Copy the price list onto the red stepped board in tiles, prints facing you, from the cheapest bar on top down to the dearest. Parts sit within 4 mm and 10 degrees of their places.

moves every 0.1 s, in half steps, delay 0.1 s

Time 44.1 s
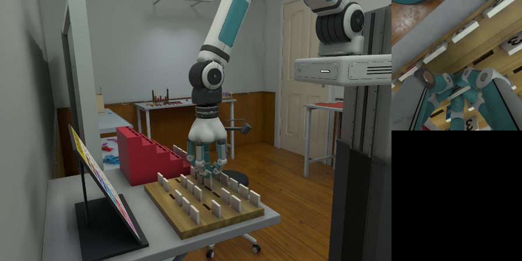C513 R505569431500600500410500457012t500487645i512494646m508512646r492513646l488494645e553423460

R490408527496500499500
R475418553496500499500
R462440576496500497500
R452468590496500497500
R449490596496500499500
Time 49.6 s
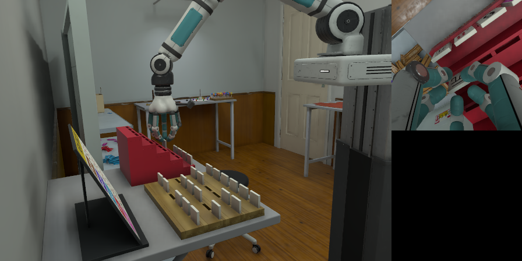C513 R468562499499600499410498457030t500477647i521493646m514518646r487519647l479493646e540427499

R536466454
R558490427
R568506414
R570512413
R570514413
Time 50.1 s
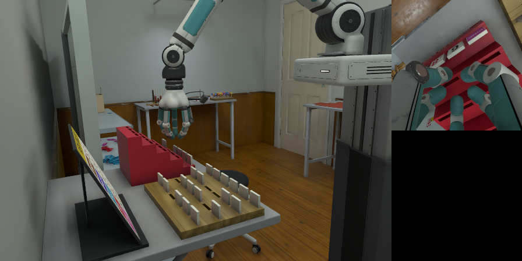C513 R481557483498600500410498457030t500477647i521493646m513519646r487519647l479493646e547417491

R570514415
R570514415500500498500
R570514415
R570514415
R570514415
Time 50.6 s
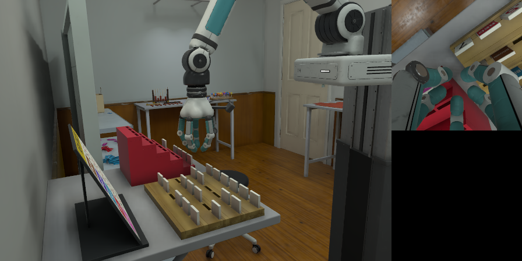C513 R500562459499600500410499457030t500477647i521493646m513519646r487519647l479493646e553414478

R568514418
R563518424
R551522438498500498500
R538524457
R521522479
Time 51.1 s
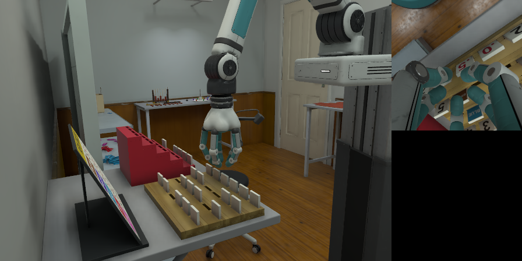C513 R515567439500600500410500457030t500477647i521493646m513519646r487519647l479493646e558414464

R509518493
R502510500
R500502502
hold
hold
R502506502
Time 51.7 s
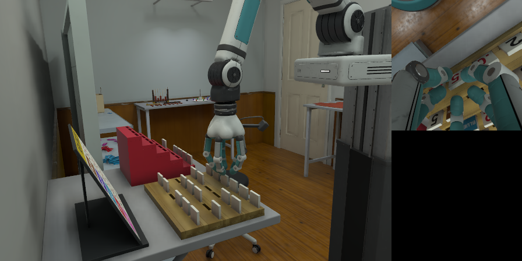C513 R517571437500600500410500457030t500477647i521493646m513519646r487519647l479493646e557417461

R502514502
R502518502
R500518502t500502500i499500500m499499500r501499500l501500500
R500514502t500506500i496501500m497496500r503496500l504501500
R500508502t500509500i493503500m495493500r505493500l508502500
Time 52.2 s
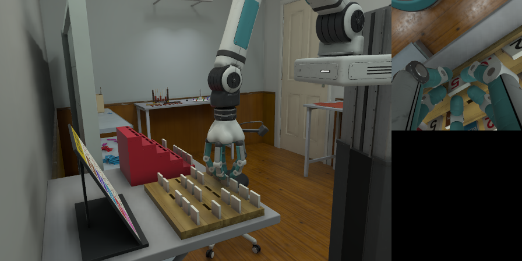C513 R517575436500600500410500457029t500478647i521493646m513519646r487519647l479493646e555420460

Rt500505500i491503500m494492500l509503500
Rt500506500i496502500m497496500r503495500l505502500
Ri495502500m501500500r500500499l505502500
Rt500503498i496502497m497495497r503495497l504502497
Rt500504496i491504494m494491494r506491494l509504494
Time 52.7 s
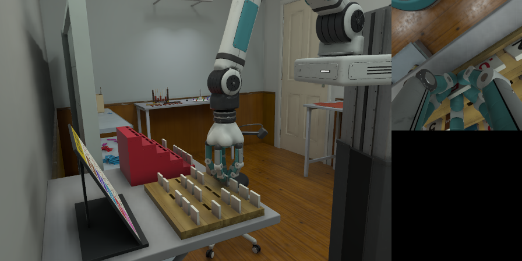C513 R516576436500600500410500457015t500488647i514494648m509514648r490514647l486494648e554421460

Rt500506495i489505492m492488492r508488492l511505492
R502490502t500500499i498502498m498495497r503496498l502502498
R502478502
R502458502
R502442502t500501500m498496498r502496498
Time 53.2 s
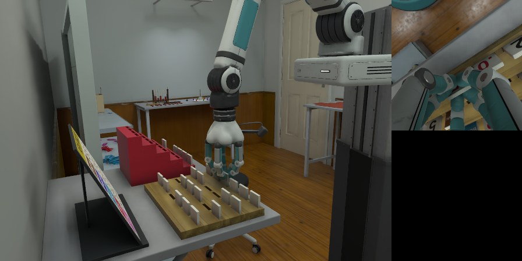C513 R516573436500600500410500457012t500488645i512494645m508512646r492513646l488494646e556418461

R497424508
R489416519498500500500t500501500
R473420537496500497500
R456434555496500497500
R444460569496500499500
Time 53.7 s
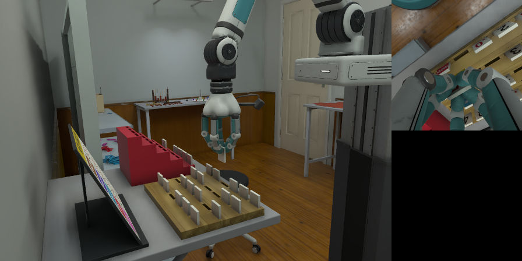C513 R513555440500600498410500457012t500488645i512494645m508512646r492513646l488494646e563407469

R439484577496500499500
R439500581496500497500
R439506581496500499500
R439508579
R439510579498500500500
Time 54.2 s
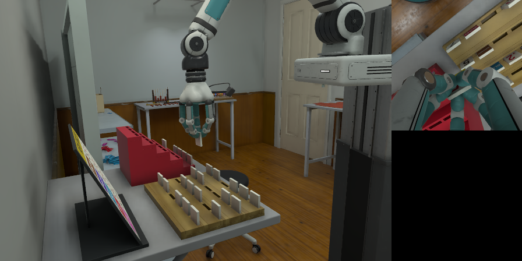C513 R497551460502600494410499457012t500488645i512494645m508512646r492513646l488494646e557408481

R439510581496500499500
R437512580496500499500
R439514577496500499500
R446516569
R458518557498500502500
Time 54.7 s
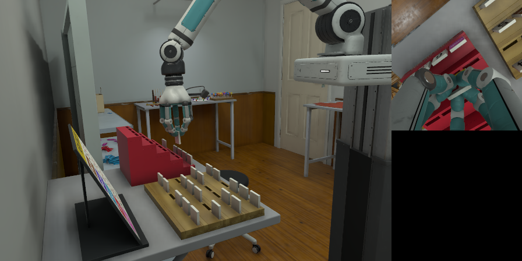C513 R480554481503600491410499457012t500488645i512494645m508512646r492513646l488494646e547417492

R470522542
R485520522
R495516507500500500500
R500508500
hold
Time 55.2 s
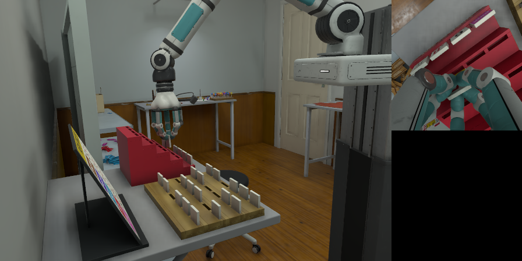C513 R472560490503599489410498457012t500488645i512494645m508512646r492513646l488494646e542425497

hold
hold
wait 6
R501504504
R501508504
R499510506
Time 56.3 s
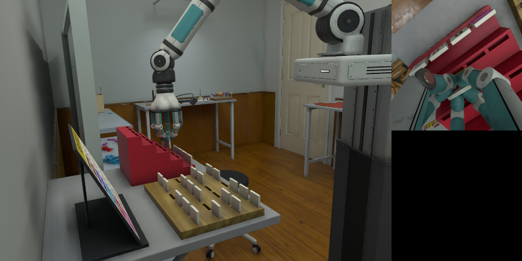C513 R472561490503599489410498457012t500488645i512494645m508512646r492513646l488494646e541425497

R497508508
R499508510
R499508508
R502508500506500503500
R505508495511500506500
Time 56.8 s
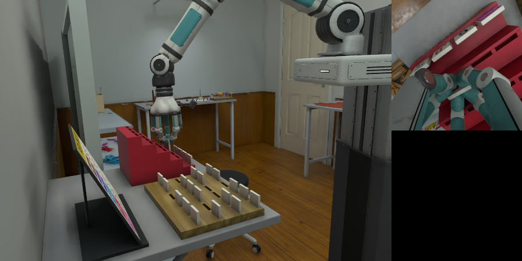C513 R471564491503599490410498457012t500488645i512494645m508512646r492513646l488494646e540427497

R507506491513500508500
R507504493513500508500
hold
R502500500
hold
